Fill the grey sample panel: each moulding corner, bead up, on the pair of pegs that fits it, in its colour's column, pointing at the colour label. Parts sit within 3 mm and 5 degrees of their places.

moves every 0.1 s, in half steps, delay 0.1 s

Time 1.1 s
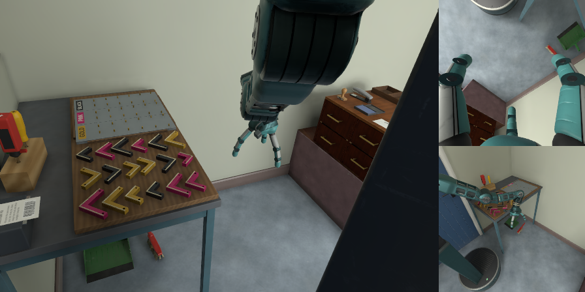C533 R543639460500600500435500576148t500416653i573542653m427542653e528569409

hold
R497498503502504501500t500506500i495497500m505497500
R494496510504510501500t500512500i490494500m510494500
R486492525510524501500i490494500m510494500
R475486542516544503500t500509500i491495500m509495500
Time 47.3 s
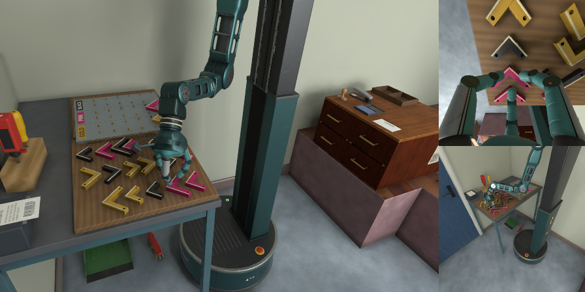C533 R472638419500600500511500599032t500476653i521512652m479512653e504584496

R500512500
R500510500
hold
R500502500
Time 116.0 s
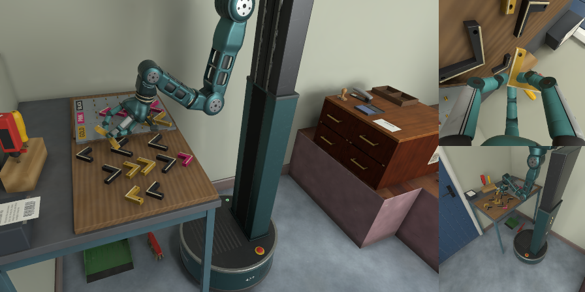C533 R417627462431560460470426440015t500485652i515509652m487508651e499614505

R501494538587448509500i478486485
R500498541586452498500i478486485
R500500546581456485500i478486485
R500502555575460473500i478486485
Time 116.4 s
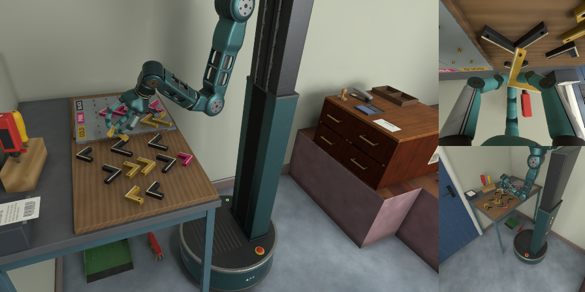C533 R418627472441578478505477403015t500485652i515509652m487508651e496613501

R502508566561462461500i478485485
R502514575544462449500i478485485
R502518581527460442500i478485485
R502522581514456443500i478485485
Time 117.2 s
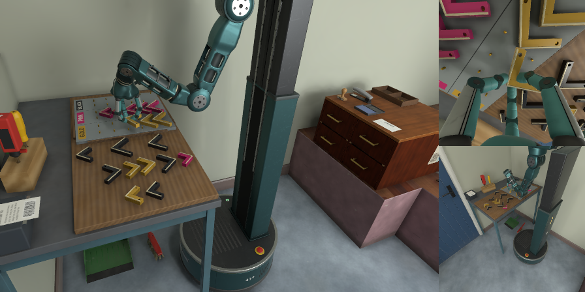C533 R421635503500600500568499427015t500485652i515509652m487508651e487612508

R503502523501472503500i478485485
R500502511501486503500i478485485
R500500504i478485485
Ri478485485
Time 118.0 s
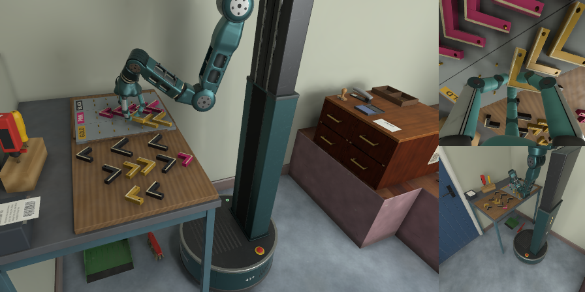C533 R421635508500600500580500441015t500485652i515509652m487508651e490613510

Ri478485485e504494502
Ri478485485e508486501
R500502500i478485485e510480502
Ri478485485e514476504
Rt501518490i478484485e514472504
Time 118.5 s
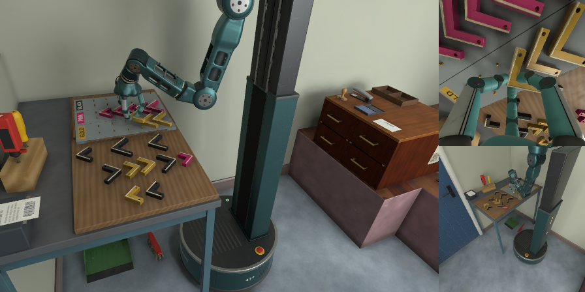C533 R421636508500600500580500441015t500485652i515509652m487508651e492609510

Rt501518490i478484485e515468505
Rt501518490i478484485e515464505
Rt501518490i478484485e515462505
Rt501518490i478484485m521488487e514462504
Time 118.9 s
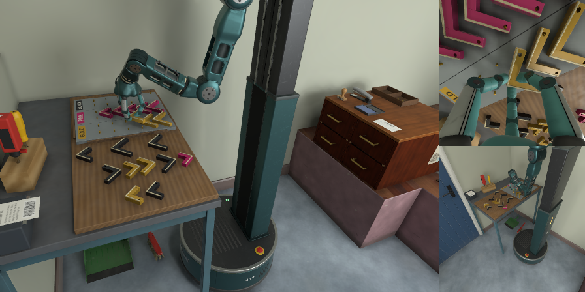C533 R421636508500600500580500441015t500485652i515509652m487508651e496601511

Rt501518490i478484485e514462504
Rt501518490i478484485e512462503
Rt501518490i478484485e510462502
Rt501518490i478484485e510462502
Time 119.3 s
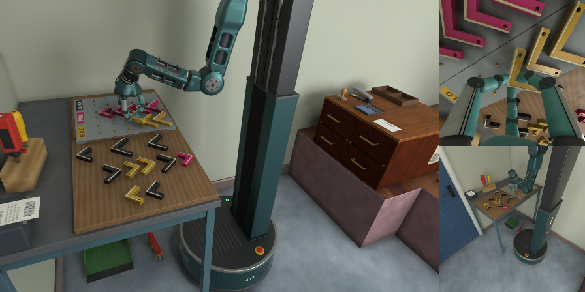C533 R421636508500600500580500440015t500485652i515509652m487508651e498593512

Rt501518490i478484485e508464501
R500498500t501518490i478484485e506470502
Rt501518490i479484485e504476502
R500498500t501518490i479484485
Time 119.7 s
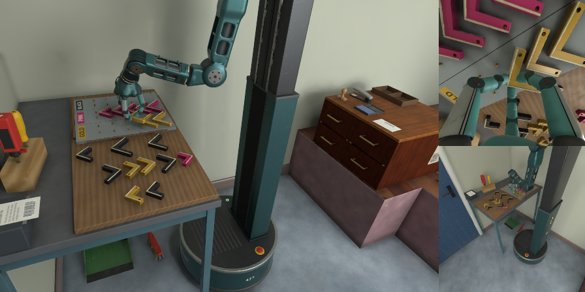C533 R421636508500600500580500441015t500485652i515509652m487508651e499587512

Rt501518490i479484485e502490501
Rt501518490i479484485
Rt501518490i479484485
Rt501518490i479484485
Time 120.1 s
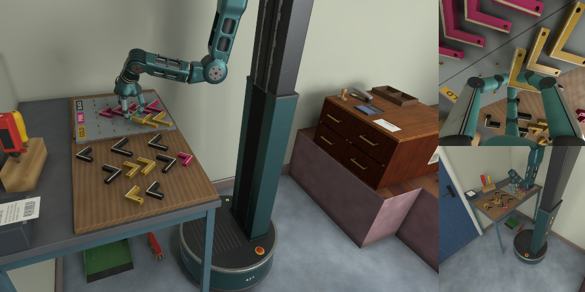C533 R421636508500600500580500440015t500485652i515509652m487508651e500585512

Rt501518490i479484485
Rt501518490i479484485
Rt501518490i479484485
Rt501518490i479484485
Rt501518490i479483485
R500500500t501518490i479483485
Rt501518490i479483485
R500502500501500498500t501518490i479483485
R500506500t501518490i479483485
R500508500t501518490i479483485
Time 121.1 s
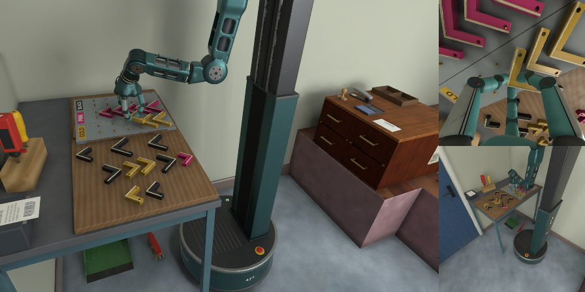C533 R422636508500600500580500440015t500485652i515509652m487508651e499585512

R500510500t501518490i479483485
R500510500t501518490i479483485
R500510500t501518490i479483485
Rt501518490i479483485
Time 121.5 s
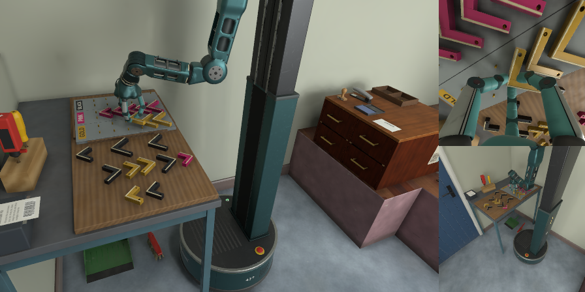C533 R421638508501600500580500441015t500485652i515509652m487508651e499585512

Rt501518490i479483485
Rt501518490i479483485m521489487
Rt501518490i479483485
Rt501518490i479483485
Rt501519490i479483485
Rt501519490i479483485
Rt501519490i479483485
Rt501518490i479483485
R498502499t501518490i479483485m520489487
R496502498498502499500t501519490i479483485m520489487
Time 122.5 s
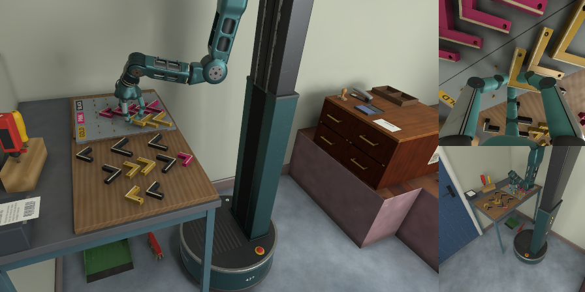C533 R421639508500600500580500440015t500485652i515509652m487508651e499585512

R496502498t501519490i479483485m520489487
Rt501519490i479483485m520489487
R500506500t501519490i479483485
R500512500t501519490i479483485
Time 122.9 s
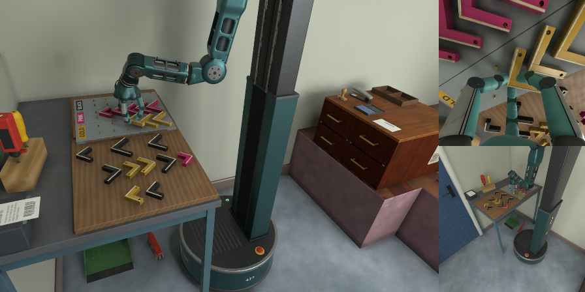C533 R421639507501600500580499440015t500485652i515509652m487508651e499585512

R502514501t501519490i479483485
R500512500t501519490i479483485
R500510500t501519490i479483485
R501508498t501519490i479483485
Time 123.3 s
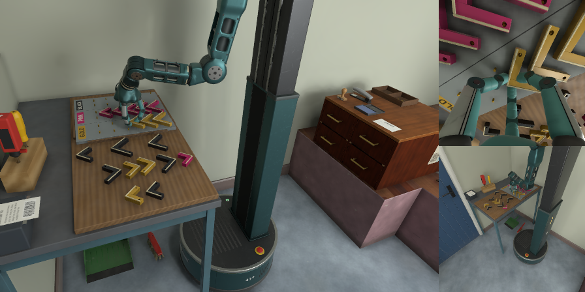C533 R421642508501600500580499440015t500485652i515509652m487508651e499585512

Rt501519490i479483485
Rt501519490i479483485
R500502500t501519490i479483485
Rt501519490i479483485
Rt501519490i479483485
Rt501519490i479483485m520489488
Rt501519490i479483485
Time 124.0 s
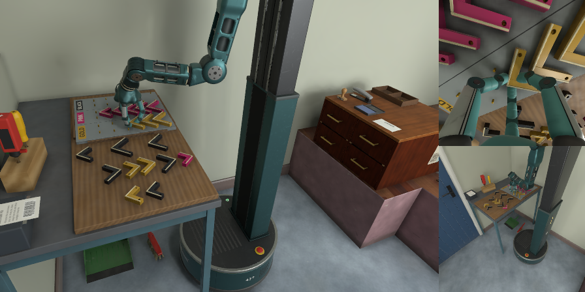C533 R421642507501600500580499440018t500484652i516509652m486508652e499585512

Rt501519490i479483485
Rt501515492i482486488m516491490
Rt500506497i493494496m506496497
Rt500499500i501500500m499500500
Rt500499500
Rt500498500i501501500m499501500
Rt500498500i502501500m498501500
Rt500498500
Ri502501500
Rt500499500i503502501m499501500
R502494501t500496500i506503501m497502500
R502486501t500496500i507504501
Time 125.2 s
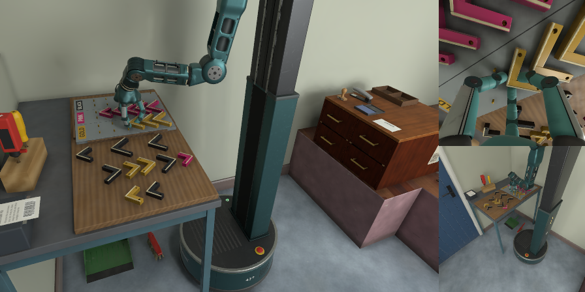C533 R421642507501600500580499440023t500480652i518510652m483510652e499585512

R500476500i507504501m497502500
R501472498499502502500t500498500i503502500
R505476489502516501500i498499500
R512488477500534500500
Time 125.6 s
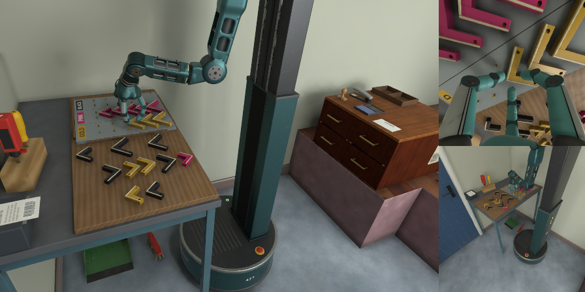C533 R422637507500600500577500436032t500477652i523514652m480512652e499585511

R518494458500560500500
R528498445500582500500
R532496436499592502500
R533494434495590507500
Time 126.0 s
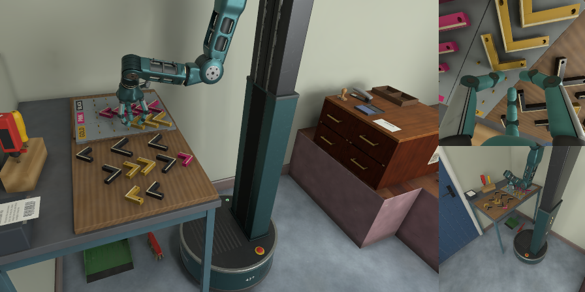C533 R427636496499600499532500405031t500476652i521512652m480512652e494584506

R537492435481580520500
R539494436466568538500
R541496441455568539500
R539496445446576529500
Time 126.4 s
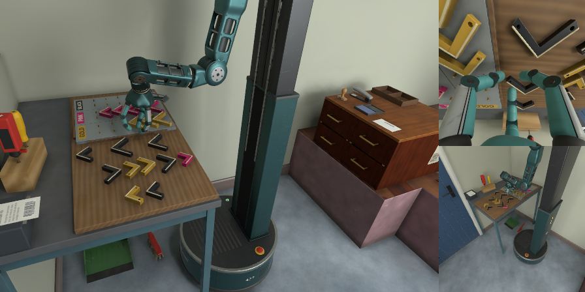C533 R434635482472595485481479404031t500476652i521512652m480512652e502586508

R533498449442584514500
R527500448441588501500
R523500451444592484500
R523500451449596471500
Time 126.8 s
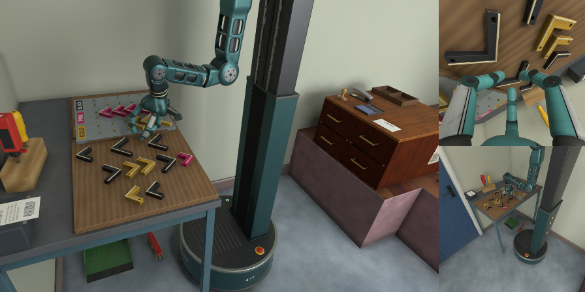C533 R440634470454585473431447450031t500476652i521512652m480512652e509586512

R524500449458594460500
R525500448469590450500
R525502443484584441500
R524504439499576436500
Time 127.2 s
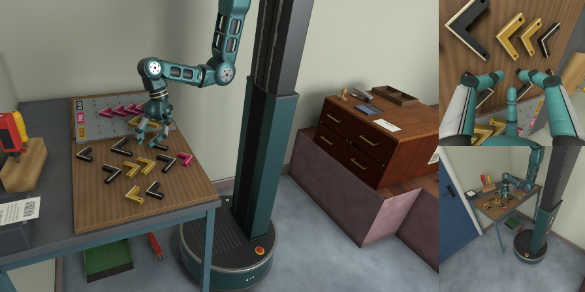C533 R446635460468593482406471517031t500476652i521512652m480512652e503586508

R523506438512560442500
R521508442521546450500
R517508455516538468500
R515506471504532486500
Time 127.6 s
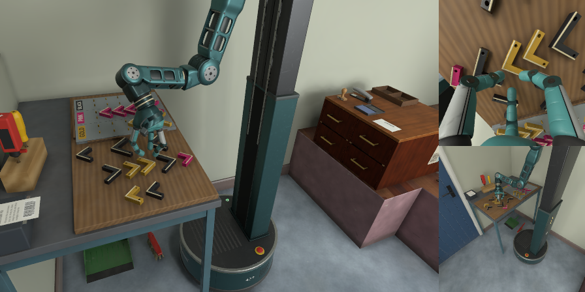C533 R451637449499600500414499551031t500476652i521512652m480512652e490581497

R510510487499522497500
R504512495
R501514498
R498512499
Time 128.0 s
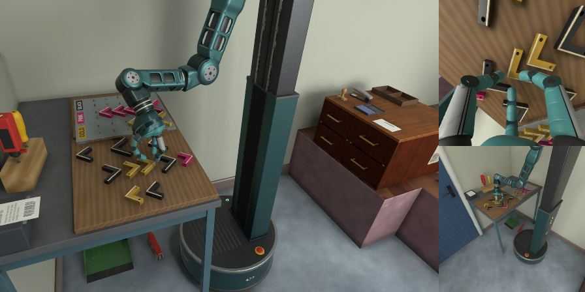C533 R453639447500600500419500559031t500476652i521512652m480512652e490581497

hold
R500502500
hold
hold
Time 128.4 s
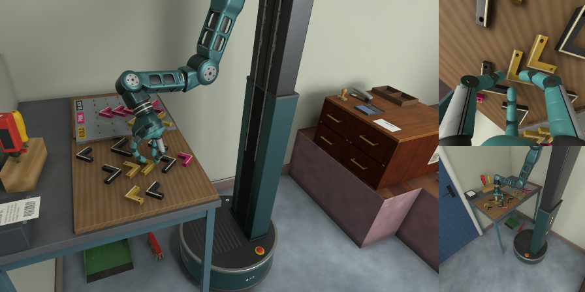C533 R452640447500600500419500559031t500476652i521512652m480512652e490581497

hold
hold
R498508499500502500500
R498516499t500502500i498499500m501499500
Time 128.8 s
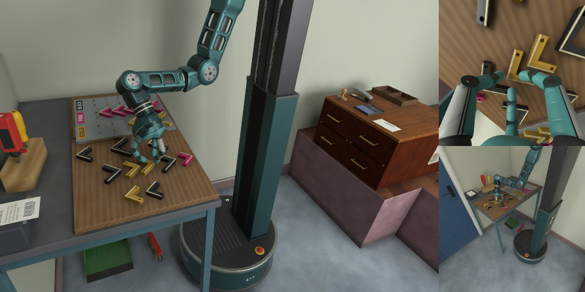C533 R452640447500600500420500560031t500476652i521512652m480512652e491581497

R499522502t500504500i496498500m503498500
R500520500t500504500
R500516500t500504500i496498500m503498500
R498510499t500504500i496498500m503498500
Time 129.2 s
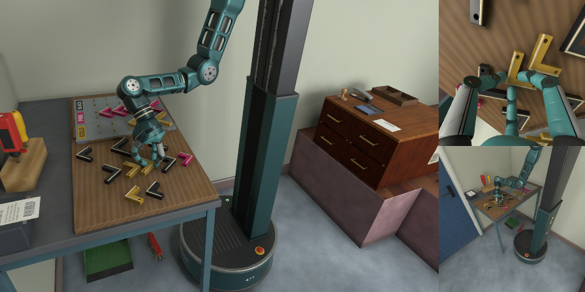C533 R452645447500600500420500560023t500480652i517510652m483510652e490581497

Rt500504500i496498500m503498500
Rt500499500i500500501m503498500
Rt500503499i496497498m503498499
Rt500511495i486492492m512493493
R500492500t500518491i478487486m520488487
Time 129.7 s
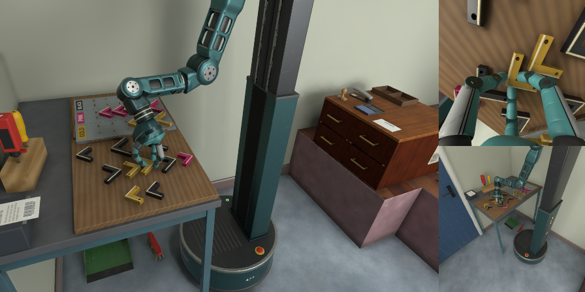C533 R452645447500600500420500560019t500482652i516509653m484509652e490581497

R500480500t500519490i476486484m522487485
R500468500m521488486
R499464502500496500500t500517491i478487485
R493466512499484502500m520488487
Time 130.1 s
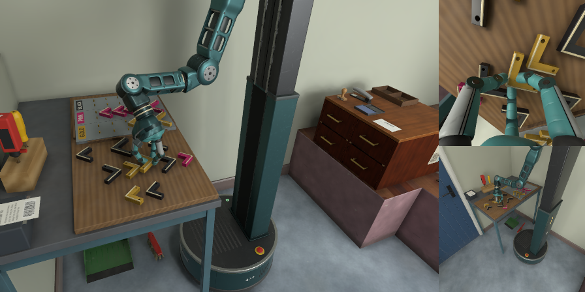C533 R452640447500600500420500560015t500484652i514508651m486508651e490581497

R483472523495470507500
R472480540485458529500
R465486555476450551500
R467488562482438562500
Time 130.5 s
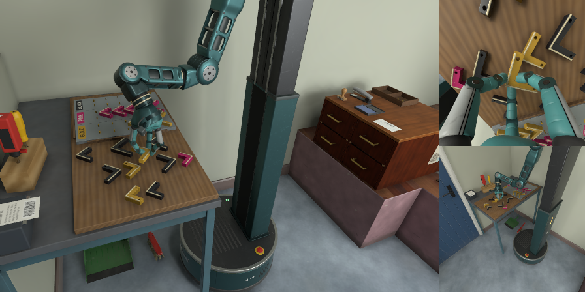C533 R447635453486599491408491538015t500484652i514508651m486508651e496584503

R468488558498426565500
R467490551515416561500
R466492544529412554500
R467494542541408542500
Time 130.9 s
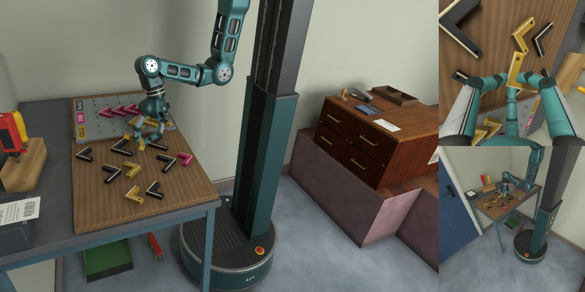C533 R439632465455585473414450485015t500484652i514508651m486508651e506586511

R467496540549406532500
R465496541557408518500
R462496542561410505500
R457498544561418485500
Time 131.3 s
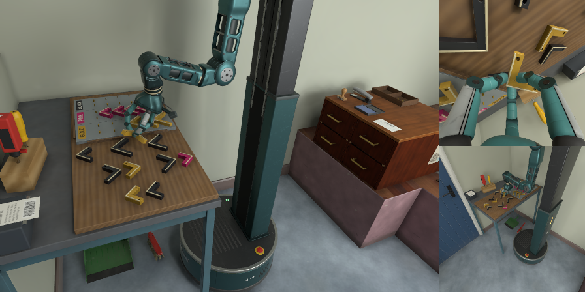C533 R432631474459587473458455421015t500484652i514508651m486508651e503586508

R453504549560426472500
R449508552550432461500
R448512556538434458500
R448514560523424473500
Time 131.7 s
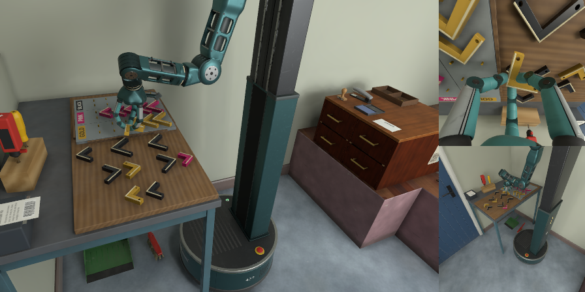C533 R423633485491599494505494400015t500484652i514508651m486508651e486581501

R453516563511412490500
R460514557503412499500
R464508548501420503500
R472504536500438504500
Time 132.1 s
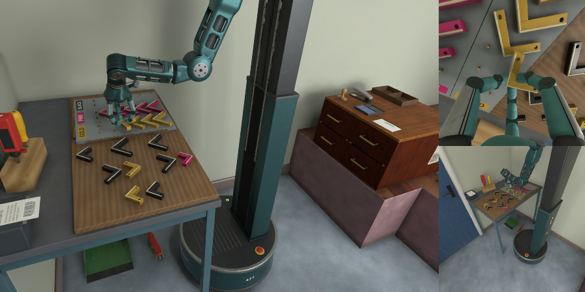C533 R414636498502600500561499421015t500484652i514508651m486508651e487582506

R479506524500458504500
R487510510499478502500
R494512504499490502500
R497510501
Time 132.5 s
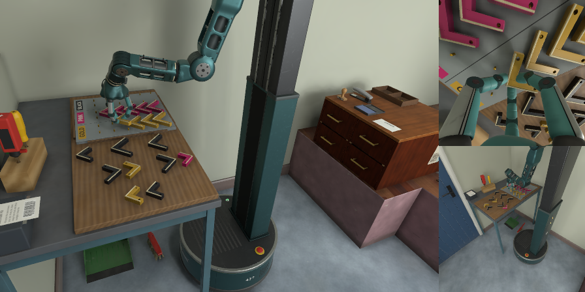C533 R410637503501600500580499440015t500484652i514508651m486508651e488582509

R503510499t500518490i479486486m520488488
R501506498
hold
hold
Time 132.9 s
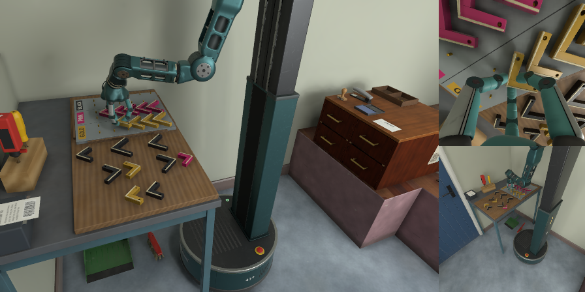C533 R411639503500600500580500441015t500484651i514508651m486508651e489582509

hold
hold
R497500501500502500500
R497502501i479486486
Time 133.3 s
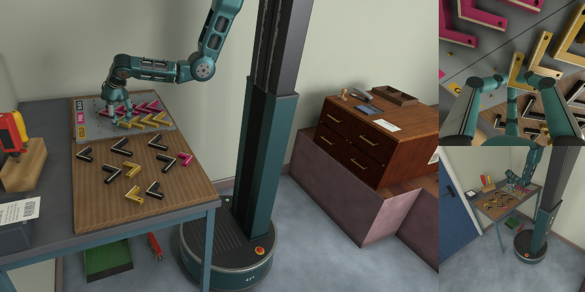C533 R410639503500600500580500440015t500484651i514508651m486508651e488582509

R497506501i479486486
R500512500i479486486
R500512500i479486486
R500512500i479486486
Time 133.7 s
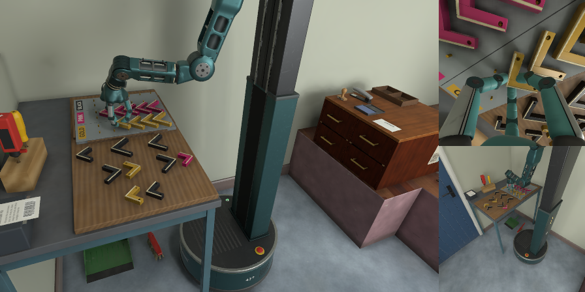C533 R410641503500600500580500440015t500484651i514508651m486508651e488582509

R500510500i479486486
R500508500i479486486
R500504500i479486486
Ri479486486
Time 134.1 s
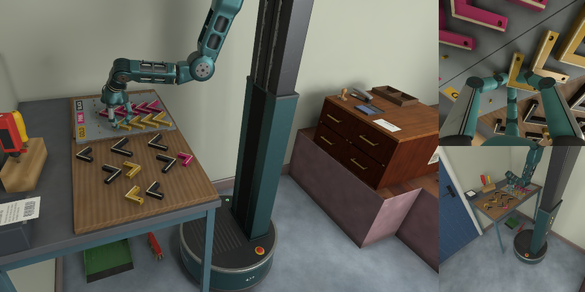C533 R410643503500600500580500440015t500484651i514508651m486508651e488582508

Ri479486486
Ri479486486
Ri479486486
Ri479486486
Ri479486486
Ri479486486
R500502500t500513493i484489490m515491491
Rt500505498i494496497m505497497
Rt500499500i501500500m499500500
Rt500499500
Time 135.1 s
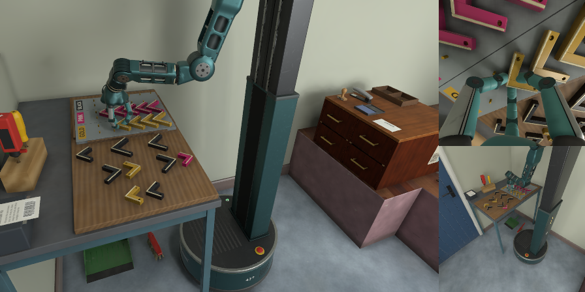C533 R410643503500600500580500440017t500484652i515508652m485508651e488582508

Rt500498500i501501500m499501500
Rt500498500i502501500m499501500
hold
Rm499501500
Rt500498500i503502500m498501500
R502494501t500496500i506504501m496502500
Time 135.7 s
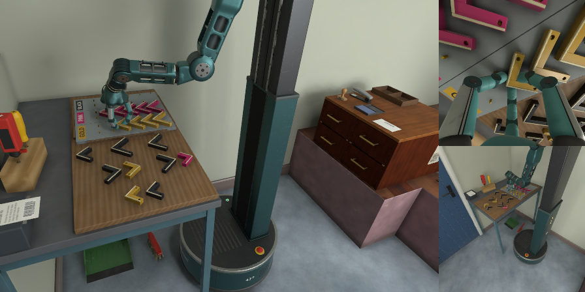C533 R410643503500600500580500440022t500480652i516509651m483510651e488582508

R502484501t500496500i508505501
R500476500t500497501i508505502m497502501
R499472497500504500500t500498501i503502501
R500478496500516500500i499500500
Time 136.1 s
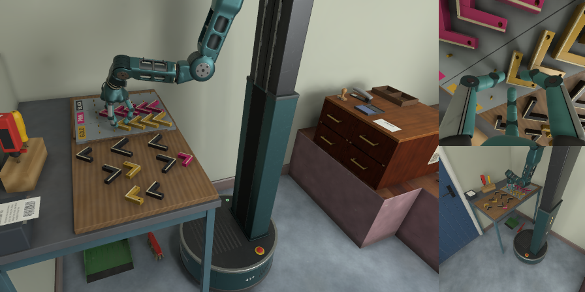C533 R410638503500600500579500439034t500476653i524514653m479512652e488582508

R500488489500532500500t500499500
R502496481500556500500
R502498475500578500500
R504498471501590498500
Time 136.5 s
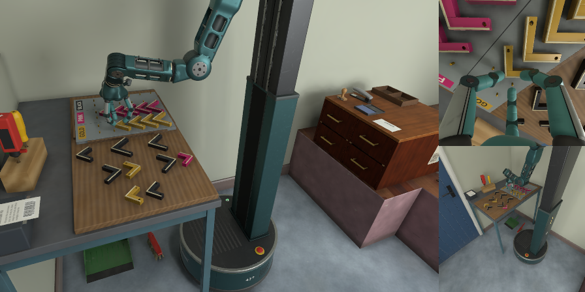C533 R411637499500600500550500413033t500475653i522513652m479512652e482580505

R504496471500594500500
R506494472496592505500
R507494473491586511500
R507494473480578526500
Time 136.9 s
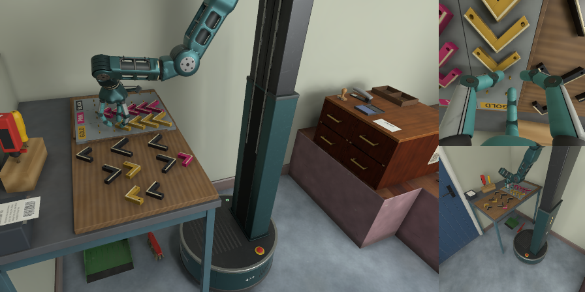C533 R412636493495600498485497401033t500475653i522513652m479512652e474575500

R509494474470572539500
R513496475463576541500
R510496476457584534500
R506498476455590520500
